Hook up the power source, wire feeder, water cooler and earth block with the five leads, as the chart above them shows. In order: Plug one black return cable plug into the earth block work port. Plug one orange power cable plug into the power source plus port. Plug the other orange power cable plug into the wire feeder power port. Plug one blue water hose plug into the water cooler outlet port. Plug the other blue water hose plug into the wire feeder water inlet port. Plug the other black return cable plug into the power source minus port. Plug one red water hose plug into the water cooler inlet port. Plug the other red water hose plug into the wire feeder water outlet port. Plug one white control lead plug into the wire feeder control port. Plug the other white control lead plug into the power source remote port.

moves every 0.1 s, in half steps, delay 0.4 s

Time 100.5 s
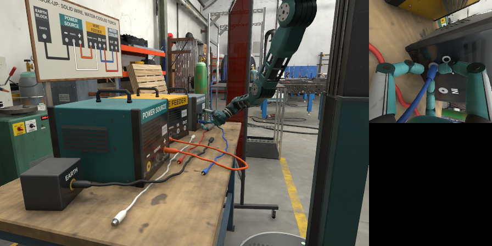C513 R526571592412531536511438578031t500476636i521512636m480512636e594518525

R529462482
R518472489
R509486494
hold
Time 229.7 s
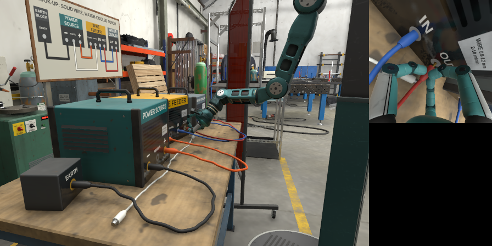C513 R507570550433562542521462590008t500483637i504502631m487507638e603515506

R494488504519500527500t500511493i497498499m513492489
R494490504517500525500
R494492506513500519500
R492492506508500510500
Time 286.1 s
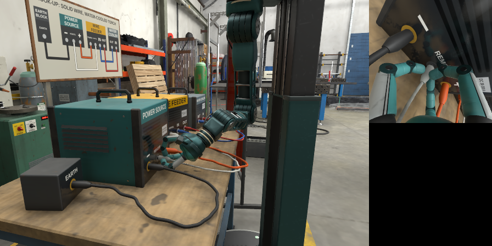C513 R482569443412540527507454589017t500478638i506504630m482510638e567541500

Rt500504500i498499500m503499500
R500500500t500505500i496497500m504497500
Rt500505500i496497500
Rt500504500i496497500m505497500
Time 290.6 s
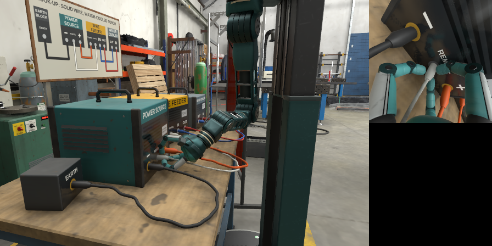C513 R481570443411540522501454589026t500479635i519511636m482510636e570540501

R513482496t500498500
R523468492
R529458484502498499500
R532456466
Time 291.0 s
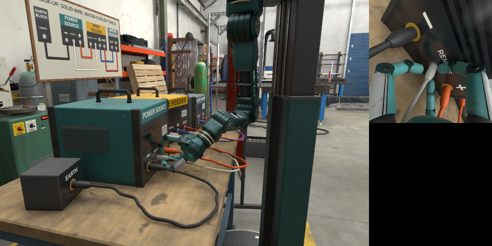C513 R481570443411540522501454589033t500475636i521512636m478513636e570540501

R533460447504496501500
R527470426507494502500
R518480410509494502500
R503488399508492500500
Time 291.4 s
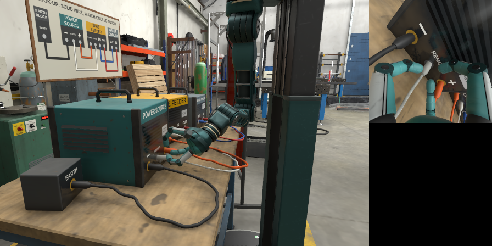C513 R487563440411540521500454589036t500474636i523513636m477513637e568540503

R490494399508490500500
R474498406509490502500
R458502416509492502500
R439506436506492500500
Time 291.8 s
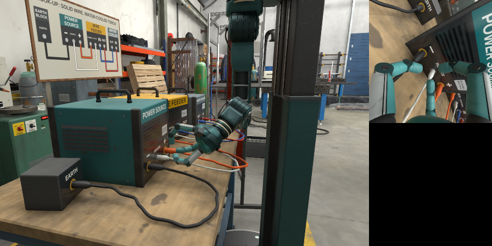C513 R492557423410538519497449586036t500474636i523513636m477513637e560543492

R423508455504492501500
R408510474502494501500
R396510485502494501500
R394512492502494499500
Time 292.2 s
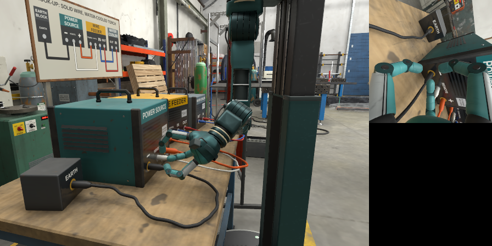C513 R484557403408536516492443582036t500474636i523513636m477513637e554542472

R396512494502494499500
R405512493502496501500
R420510495502496501500
R446506499
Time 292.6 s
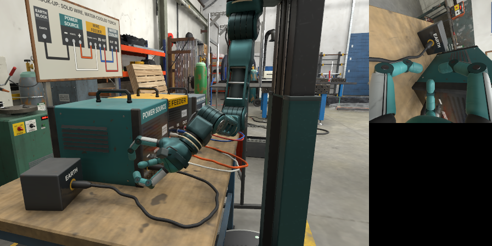C513 R464559397407535513489441580036t500474636i523513636m477513637e547540462

R469504500
R485502500
R494500500
hold
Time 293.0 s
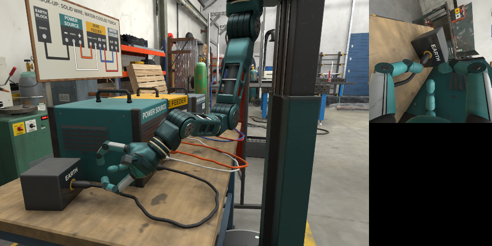C513 R445561396407534512488439578036t500474636i523513636m477513637e537536456

hold
R496502501
R494506502
R490512501
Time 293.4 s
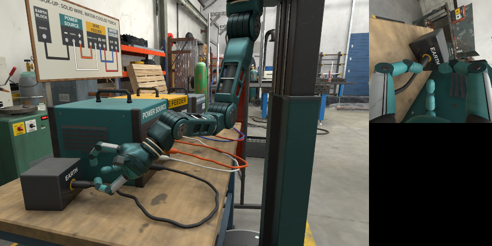C513 R442561396407534511487439578036t500474636i523513636m477513637e534535454

R486518502502500499500
R480522503
R478524504
R478524504
R478524504
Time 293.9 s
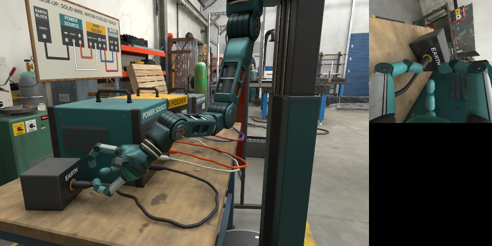C513 R441562396407534511487439578036t500474636i523513636m477513637e534535454

R480522503
R484518502
R488514503
R492508502
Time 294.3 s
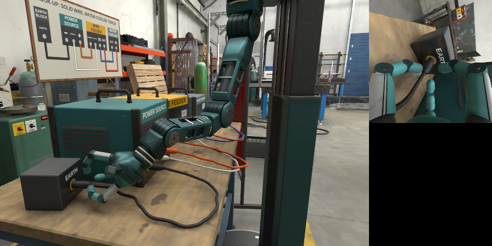C513 R436568397407534512487438578036t500474636i523513636m477513637e531533453

R496504501
hold
hold
Rt500504500i498499500m503499500
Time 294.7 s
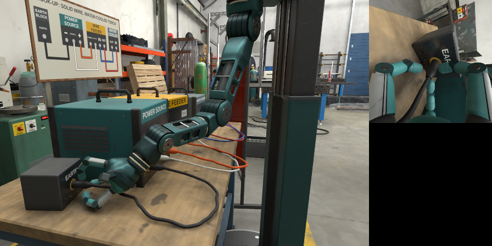C513 R432572397407534512487439578036t500474636i523513636m477513637e528532452

Rt500506500i496498500m504497500
hold
Rt500504500i496498500m504497500
Rt500503500i496498500m504497500
Rt500503500i496498500m504497500
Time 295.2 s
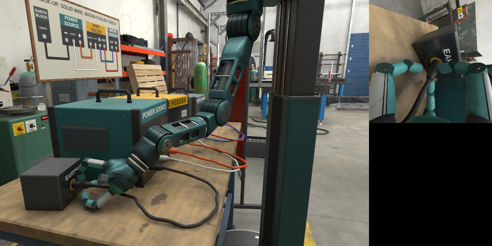C513 R431573397407534511487439578034t500475636i522513636m478513637e528532452

Rt500503500i499500500m505497500
Rt500504500m505497500
Rt500504500m501500500
Rt500504500
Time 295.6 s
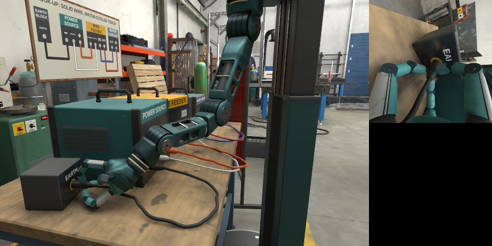C513 R431573397407534511487439578023t500481637i518510637m483510637e528532452

Rt500506495i489493493m511494492
Rt500513489i479488483m521488482
Rt500515487i476487480m523487479
Rt500512490i478488482m520489483
hold
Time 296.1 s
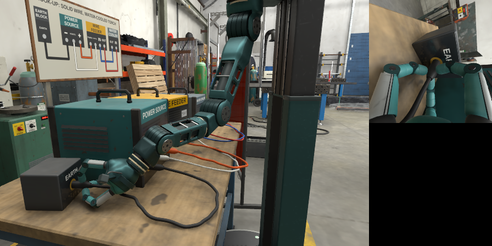C513 R432573397407534511487439578019t500485637i518511637m485508637e528532452

Rt500511491
hold
Rt500514489i475486478m523487479
R501502502500498500500t500516487i473485475m525486476
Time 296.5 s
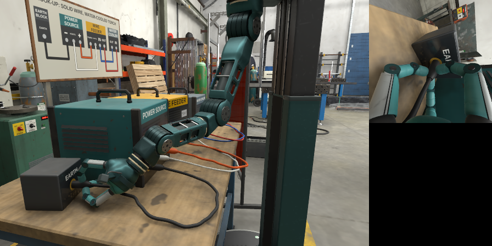C513 R431572397406533511488438578016t500486635i518510637m487507636e528532452

R499502502499496502500t500517486i472484473m526486474
R495500504m526486474
R490500501m526486474
R484500500
R480498502
R475498501i472485474m526486475
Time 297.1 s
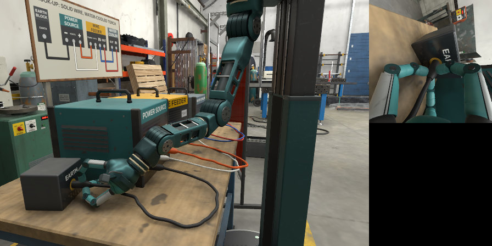C513 R431572397406532510487439578016t500486635i518510636m487507636e528532453

R473498501i472485474m526486475
R475498501500500500500t500517486i473484476
hold
R484500500
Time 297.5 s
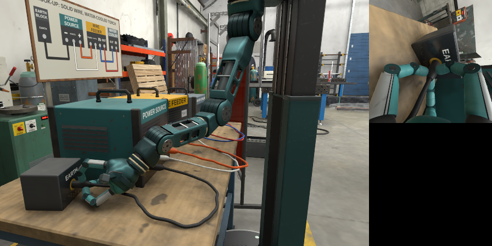C513 R431572397406532510487439578016t500486635i518510636m487508636e528532452

R492502502
R494502502
R494502502
hold
hold
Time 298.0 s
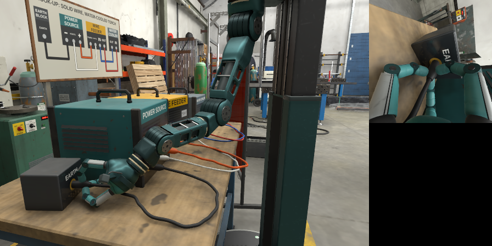C513 R431572397406532510487438578016t500486635i518510636m487508636e528532452

R499500502
R502500501
R498500501
R496500501t500514489i478487482m521488481
Rt500505497i491495495m508495495
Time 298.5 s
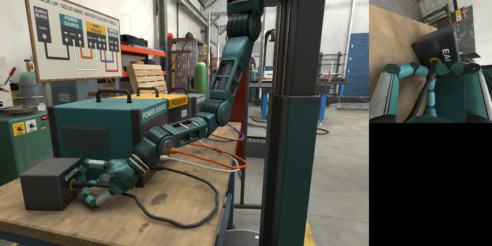C513 R431572397406532510487438578016t500486635i518510636m487507636e528532453

Rt500499500i500500501m500500501
Rt500498500i501501500m499500500
Rt500498500i502501500m499501500
Rt500498500i502501500m498501500
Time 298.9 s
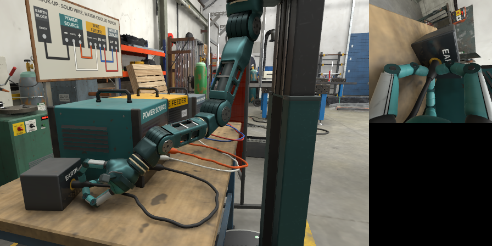C513 R431572397406532510487438578016t500486635i518510636m487507636e528532453

R496498499t500493500i505503500m493504500
Rt500489501i506503500m490506500
Ri504502500m493504500
Rt500496501i501500500
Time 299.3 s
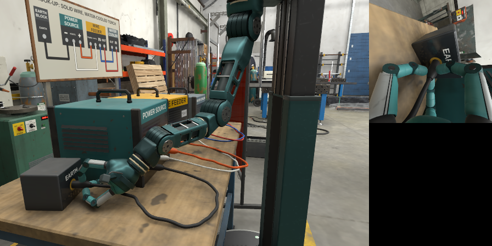C513 R431573398406532510487438578020t500484635i519511637m486508636e528532453

hold
hold
hold
hold
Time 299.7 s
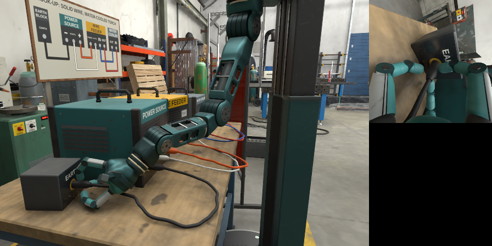C513 R431572398406532510487438578036t500474636i524514637m478513636e528532453

R508492498
R516480498
R529466494
R542454488499500498500
R558448484499500496500
R567446481498500494500
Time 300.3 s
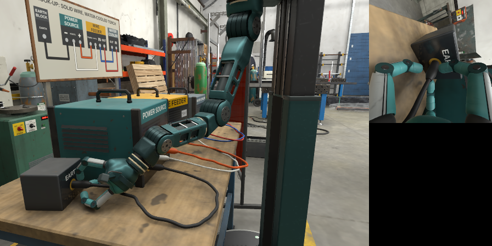C513 R431572397406532510487439578036t500474637i523513637m477513637e528532453

R573450480497502490500
R575454477497502488500
R571460478497500488500
R561466481497500488500
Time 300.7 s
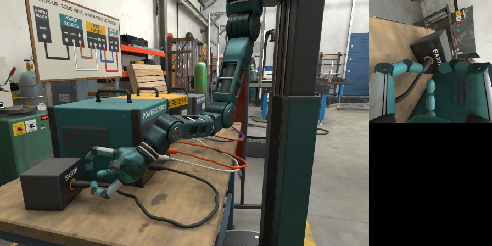C513 R440562395406534509485439578036t500474637i523513637m477513637e534535454

R544476486498502492500
R526486491498502494500
R513494496
hold
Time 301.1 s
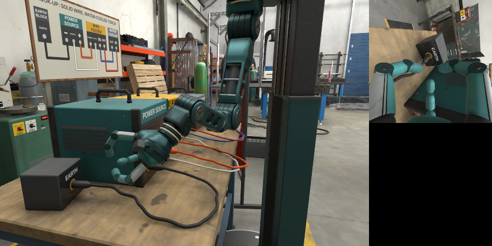C513 R457553390409542508481443580036t500474637i523513637m477513637e539536454

hold
hold
hold
hold
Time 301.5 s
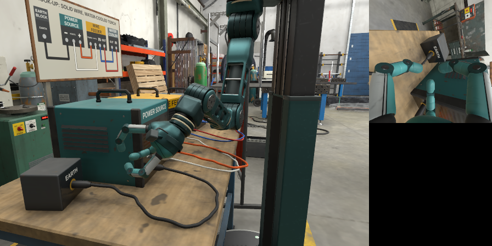C513 R464549388412546508478445581036t500474637i523513637m477513637e541536452

hold
hold
hold
hold
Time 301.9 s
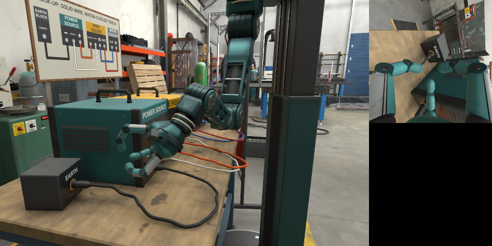C513 R464549388412546508479445581036t500474637i523513637m477513637e541536452

hold
hold
hold
